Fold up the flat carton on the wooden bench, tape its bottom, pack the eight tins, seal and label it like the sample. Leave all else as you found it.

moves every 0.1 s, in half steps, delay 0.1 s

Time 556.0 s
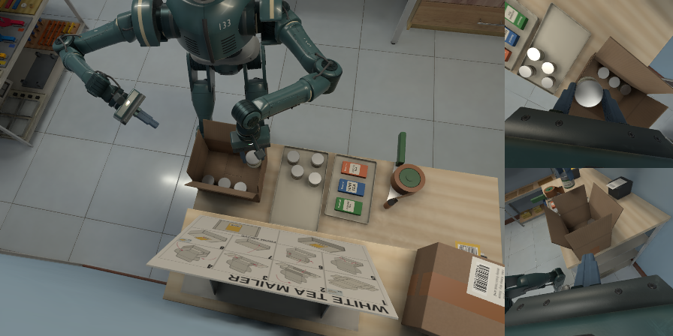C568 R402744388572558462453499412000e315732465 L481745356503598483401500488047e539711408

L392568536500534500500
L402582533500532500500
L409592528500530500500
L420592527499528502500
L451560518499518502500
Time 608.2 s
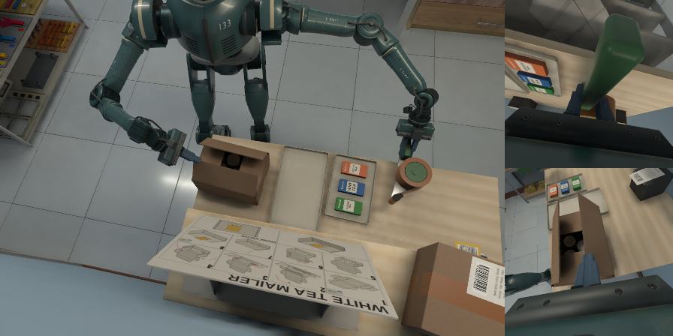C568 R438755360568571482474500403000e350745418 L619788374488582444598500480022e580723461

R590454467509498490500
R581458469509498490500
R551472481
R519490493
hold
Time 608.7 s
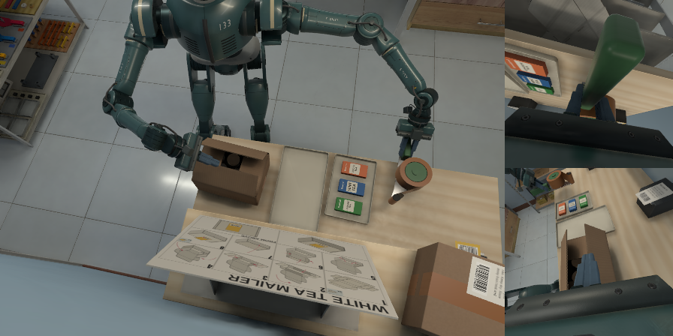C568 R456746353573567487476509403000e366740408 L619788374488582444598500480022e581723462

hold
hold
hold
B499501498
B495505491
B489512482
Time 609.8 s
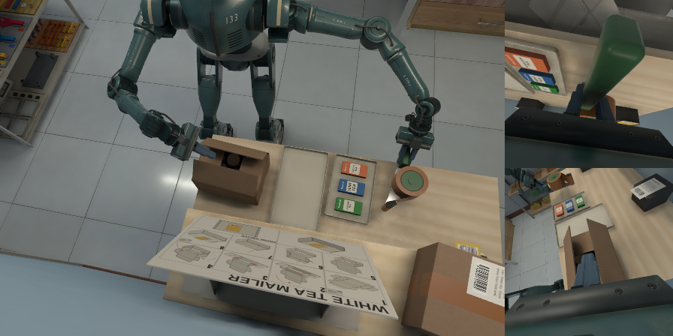C568 R451746361572567479465508407000e368740426 L616788365482582446595500469022e587723456

B467538441
B467540439
B466540439
B468538441
B469535445
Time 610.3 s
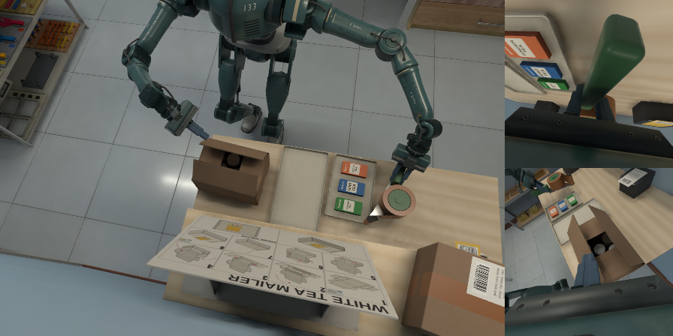C568 R445746379565567464446508416000e377740460 L607788347471582451586500450022e597723443

B473532450
L500496500 B476528456
B480523464
B485516474
B490510484
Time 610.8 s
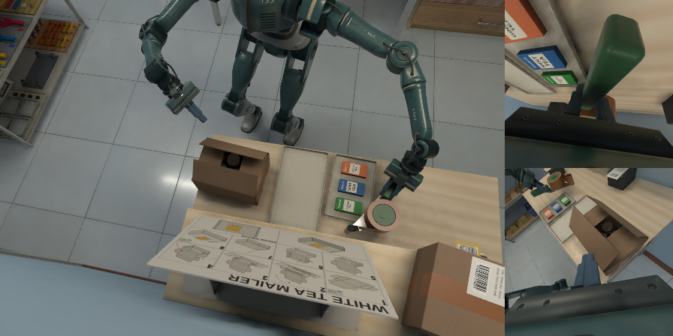C568 R443746393558567454432508427000e389740485 L596788335463582456576500436022e604723430

B496504493
hold
hold
hold
hold
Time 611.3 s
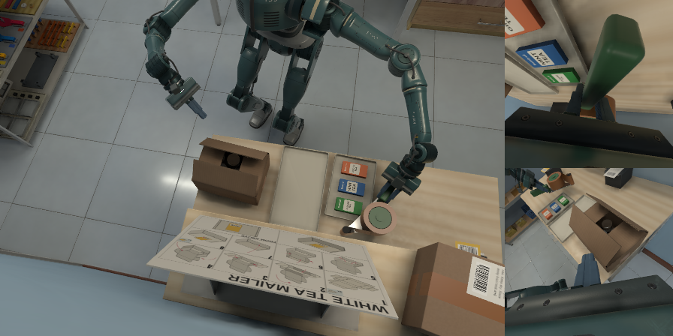C568 R442746396557567452430508429000e392740489 L594788333462582457575500433022e604723428

L471452508493510494500
L441406517487518486500
L422376520483524481500
L423380522483524481500
L419388521483526481500
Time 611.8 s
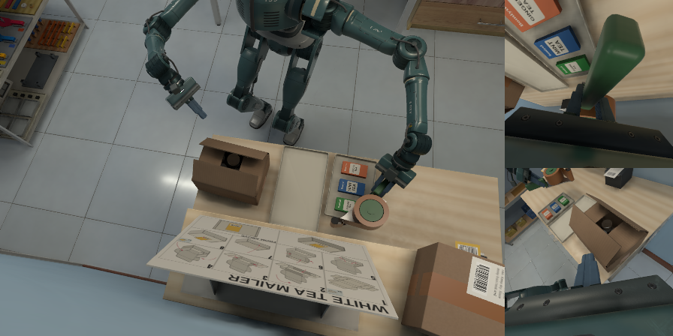C568 R442746396557567452430508429000e392740489 L585773336465583456567489426022e609720434

L417390520483526481500
L413392521483526481500
L411396523483528481500
L406402524483528479500
L404404523482528476500
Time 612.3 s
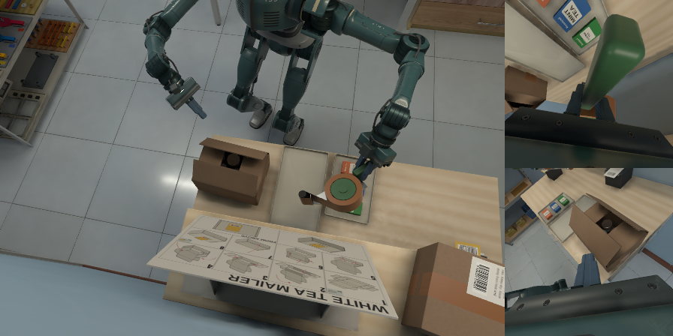C568 R442746396557567452430508429000e392740489 L563746340471583452544467416022e609718434

L400408524480530476500
L395412525480530476500e455472454
L393418526480532476500
L389422527480532476500
L386432528480532476500
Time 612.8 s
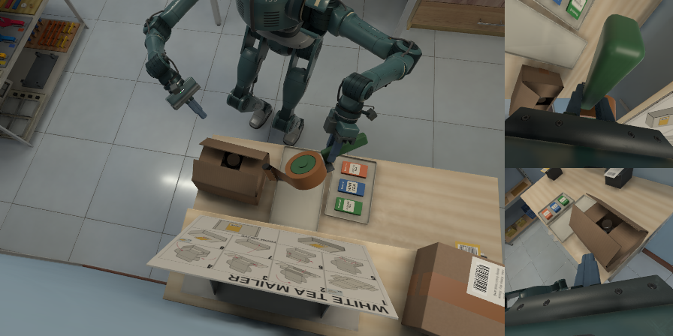C568 R442746396557567452430508429000e392740489 L537723346477581446512447416022e598712422

L382436527478532475500
L380444529478534473500e420454459
R501500504 L375448529478534473500e416450466
R512500518 L373456529479534471500
R530500533500500500540 L373464529477536471500
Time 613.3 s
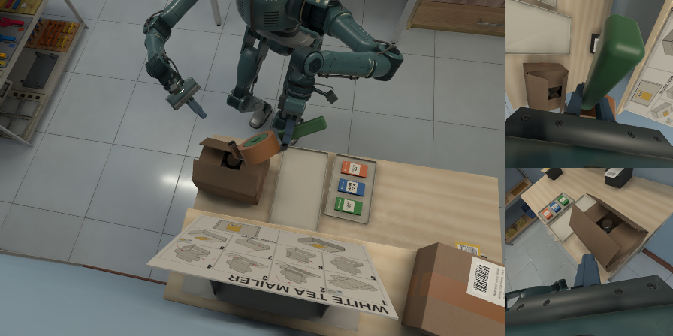C568 R442746396557567452430508429000e392740489 L506708353479577439473436428022e578701411

R565502535498504501540 L371470530477536473500
R595504518495508503540 L371476530477536473500
R602508468493512502540 L369484530477536471500
R585510418493514504540 L367492529477538471500
R564516383493512504540 L367500529477538471500e398476509
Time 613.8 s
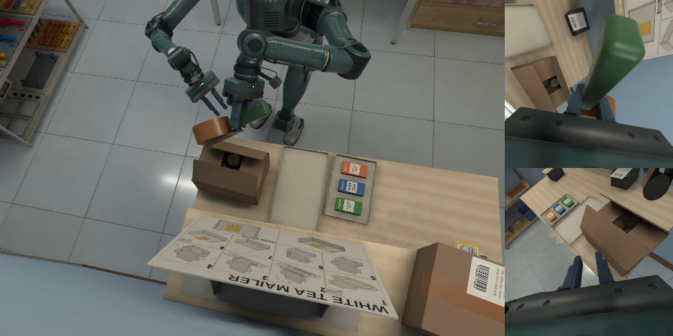C568 R460747400554566447427505432029e394742487 L473701361479570432435438456022e552692407

R544516373493510502540 L369506530479538471500e398476517
R528518377496508501540 L378510528478534473500
R516516384496506501540 L389512527480532476500
R509516401 L391518526480532474500
R505512424 L380524527479536471500
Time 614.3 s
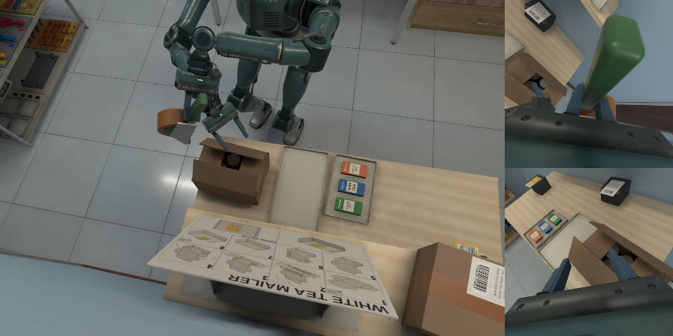C568 R471751369548565441422501438074e417736469 L440703368475563427412454491022e526688411

R500508454 L372530528477538471500
L369536530478540469500
R497500495 L400528524482532476500
L451516513491516489500
L492500500
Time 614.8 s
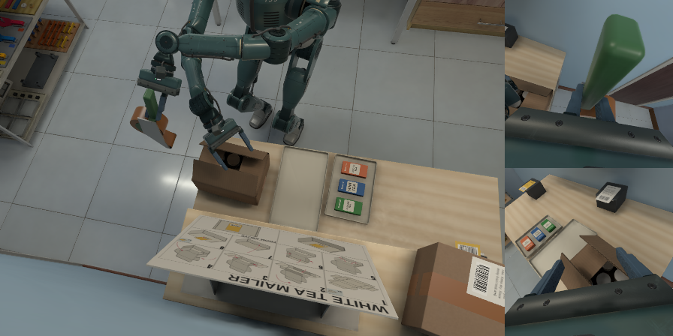C568 R472753359547564440421500438096e428731464 L409712376468558425405482527022e501692422

hold
hold
R499534498498506499500 L510516493502500501500
R502568494498514499514 L521532485
R502574494499524498500 L523540484
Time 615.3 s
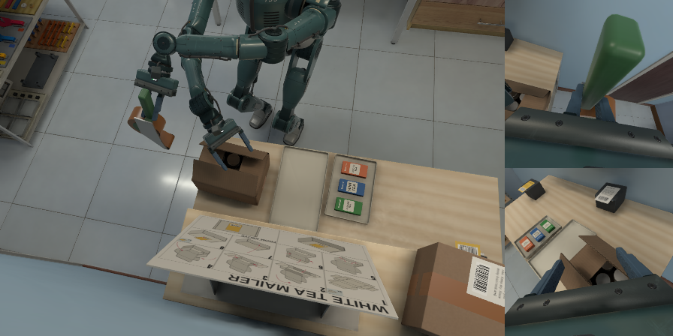C568 R472755358546564438420499440096e428732464 L408713375467557425406483529022e500692422

R501552496495532496500 L517538490502498501500
R498544499494538498500 L513534499501500498500
R498546499496540499500 L511532499501500498500
R497544497496540499500e510532507 L512530495501500498500
R498542499496540499500 L510528494
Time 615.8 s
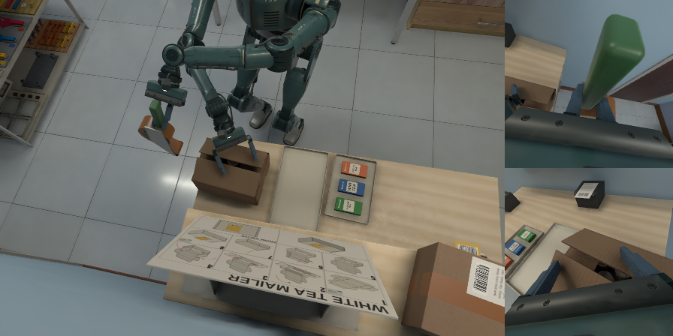C568 R472768358529559425407499463110e426741468 L412723373468558425405484528022e505696417

R500538500496540499500e523522500 L509528496
R500538500498538499500e524508496 L511530497500500500500
R496532499500526500500e518500497 L516536494
R496526501502516501500e511498497 L519540493
L524546490501500498500
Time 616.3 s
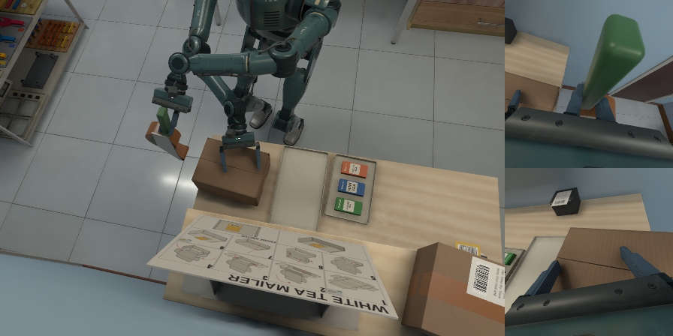C568 R473773357507554416400500492110e430745468 L415731372468558425405485528022e508699414

L526546489
L526534489
L526518489
L526506491
L526500491e527490491
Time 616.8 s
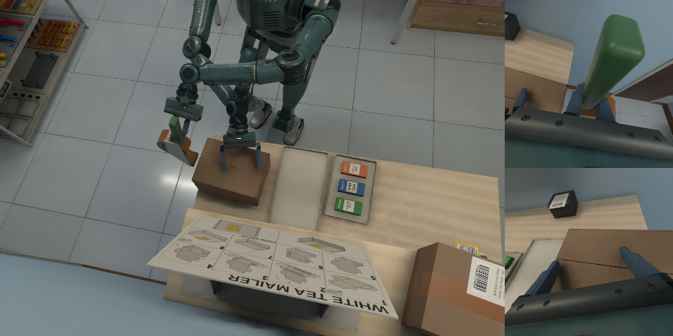C568 R473773357505553415400500494110e430745468 L422740370469558425405486528022e514703410

L526498491
L526498491
L517502492
L510502493
hold
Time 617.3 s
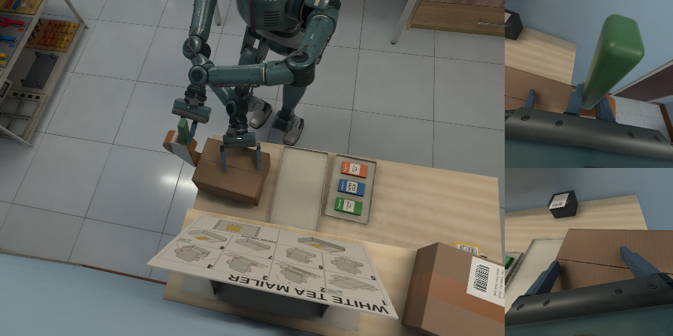C568 R473773357505553415400500494110e430745468 L427740369467558426406483529022e520702408

hold
R494526500 L506486493499498496500
L508472494499498498500
L508462494
L510464494500498500500
L512468493501498502500
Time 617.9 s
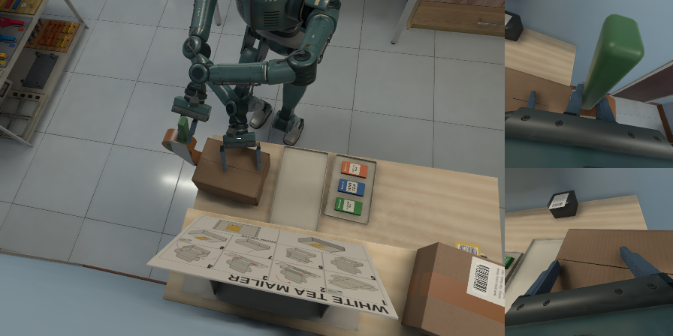C568 R473773357505553415400500494110e430745468 L428736369466558426406482529022e521700408

L519474491502500507500
L524484490504500509500
L526490489504500514500
L528494489504500516500
L530498488504500514500
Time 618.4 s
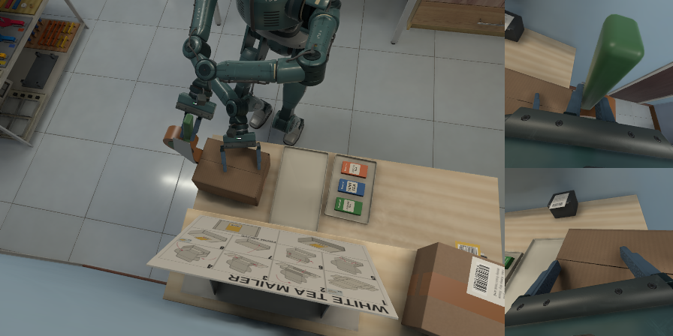C568 R473773357505553415400500494110e430745467 L433730367463557427407474528022e528699406

L532500488505500512500
L532502488503500511500
L530504488503500511500
L530504488504500509500e538504496
L530504488504500509500e542504497
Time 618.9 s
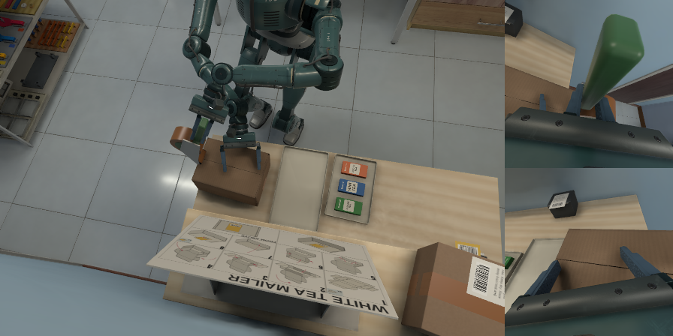C568 R473773357505553415400500494110e430745468 L441730365457555429411464527022e540702404

L532504488504500509500e538504498
L533504486502500509500
R493524502 L530504488
R491514504 L524504490501498504500
R487504509506502500500e484486500 L512504495
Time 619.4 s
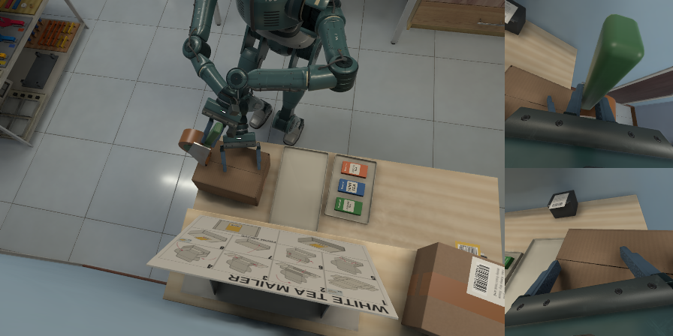C568 R473773357505553416400500494110e430745468 L449731362453553430413458526022e550703403

R484496529504508499500e463484504 L505502495502500501500
R481490553504514501460e453492512 L501502498
R482492572502518501500e447498518
R481502576500520500500e451498519
R483518551500514500500
